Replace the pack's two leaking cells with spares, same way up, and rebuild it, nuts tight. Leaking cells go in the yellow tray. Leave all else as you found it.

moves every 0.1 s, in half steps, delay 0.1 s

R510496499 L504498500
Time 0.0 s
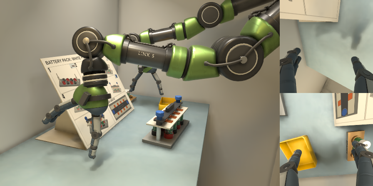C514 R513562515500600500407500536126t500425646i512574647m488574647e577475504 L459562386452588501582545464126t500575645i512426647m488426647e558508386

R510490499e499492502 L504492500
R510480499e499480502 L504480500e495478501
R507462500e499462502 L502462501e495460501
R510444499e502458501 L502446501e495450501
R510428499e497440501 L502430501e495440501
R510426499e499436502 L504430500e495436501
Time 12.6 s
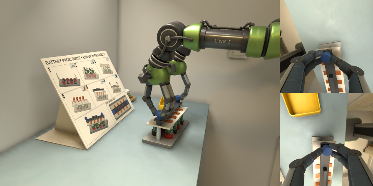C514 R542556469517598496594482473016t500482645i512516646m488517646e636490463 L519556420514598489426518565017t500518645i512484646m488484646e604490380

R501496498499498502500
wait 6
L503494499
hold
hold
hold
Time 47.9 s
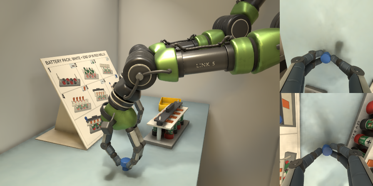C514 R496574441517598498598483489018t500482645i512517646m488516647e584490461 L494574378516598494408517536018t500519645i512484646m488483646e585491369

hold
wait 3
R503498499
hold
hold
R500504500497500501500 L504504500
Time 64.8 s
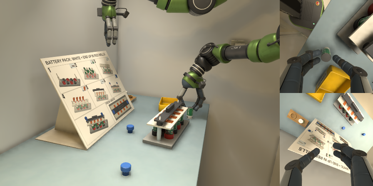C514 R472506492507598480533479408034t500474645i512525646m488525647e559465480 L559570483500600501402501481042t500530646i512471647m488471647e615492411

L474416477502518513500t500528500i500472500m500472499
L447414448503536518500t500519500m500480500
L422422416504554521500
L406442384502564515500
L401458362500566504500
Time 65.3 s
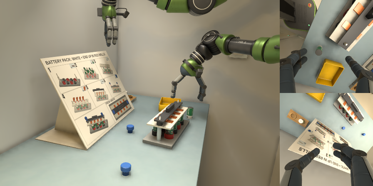C514 R472506492507598480533479408034t500474645i512525646m488525647e559465480 L550555475492600504400492501103t500560646i512441647m488441647e618500396

L404476352496562495500
L414490356491554488500
L436510385491542488500
L459528417490528489500
L479540453494516494500
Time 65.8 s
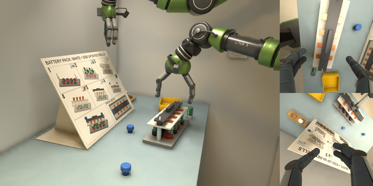C514 R472506492507598480533479408034t500474645i512525646m488525647e559465481 L533552448498600502408497538104t500561646i512440647m488440647e616503383

L493542477
L499530490
hold
hold
hold
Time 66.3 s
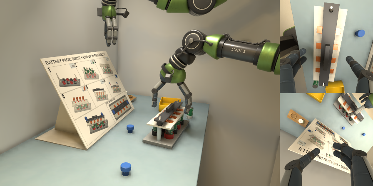C514 R472506492507598480533479408034t500474645i512525646m488525647e559465480 L531559444500600500410500543104t500561646i512440647m488440647e616503383

hold
L503500499
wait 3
L501504498t500497500i500504500m500503500
L501512498t500496500i500505500m500504500
L503524499
L504532498t500496500i500505500m500504500
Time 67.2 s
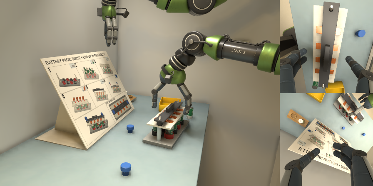C514 R472506492507598480533479408034t500474645i512525646m488525647e559465480 L531560444500600500410500543098t500558646i512444647m488443647e616503383

L504532498t500496500i500505500m500504500
L504526498t500496500i500505500m500504500
Lt500496500i500505500m500504500
Lt500496500i500505500m500504500
L503502499t500496500i500505500m500504500
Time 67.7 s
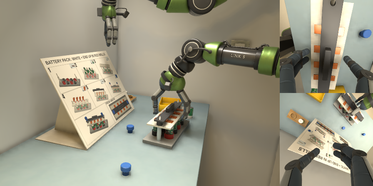C514 R472506492507598480533479408034t500474645i512525646m488525647e559465480 L531565444500600500410500543087t500553646i512450647m488448647e616503383

Lt500496500i500505500m500505500
Lt500496500i500505500m500505500
Lt500496500i500501500m500505500
Lt500501500m500505500
L501498498t500499500i500501500m500501500
Lt500491500i500508500m500506500
Lt500481498i500515499m500513499
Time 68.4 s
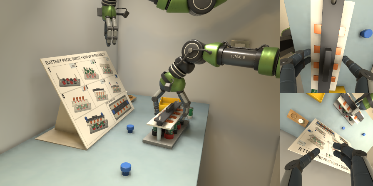C514 R472506492507598480533479408034t500474645i512525646m488525647e559465480 L531566444500600500410500543075t500546645i512455647m488454647e616503383

Lt500476496i500519498m500518498
Lt500477497
Rt500501500m500498499 L504496498t500476497i500521498m500520498
R504498498500502500500t500504499i500497500m500496499 L504492498t500477497
R504498498500504500500t500501500i500499500m500499500 L504484498
Rt500504499i500497499m500497499 L501474498
Rt500501500i500498500m500498500 L501462498
Rt500502500 L501452498
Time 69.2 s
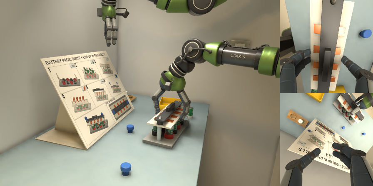C514 R472506492507598480532479408028t500477645i512523646m488522646e559465481 L532564444500600500410500543074t500546645i512455647m488455647e616503383

R511502493502498501500t500505499i500496499m500496499 L501442498
R524514484502494501500t500500501i500500501m500500501 L501440498
R546536467500486500500t500503500i500497500m500497500 L497444486500496500500
R572562445500476500500t500497501i500501501m500502501 L487452467500488500500
R596582429498468499500m500501500 L472464441500480500500
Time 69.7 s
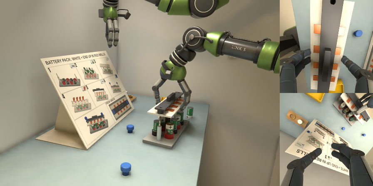C514 R476510489508598481536479409023t500480645i512520646m488520646e564472478 L531554443500600500409500542074t500546645i512455647m488455647e616503382

R612594418499460497500 L460474418500472500500
R620600411499454497500 L452482404500466500500
R623602410501450498500 L448488397500462500500
R626604410500448500500 L445492393500462500500
R625604411500448500500 L445494393497462501500
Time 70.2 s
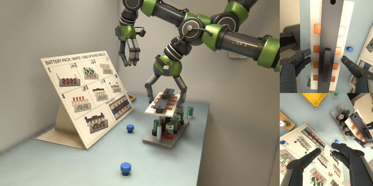C514 R498529473514598484560479423026t500478645i512521647m488521646e588493472 L522550427500600501402500522074t500546645i512455647m488455647e614503379

R625604411500448500500 L445496393499462502500
R624604413499448502500 L447498394499462502500
R615604420497452501500 L447498394499462502500
R598602433497460501500 L447500394500462500500
R570590453497472501500 L445500393498462499500
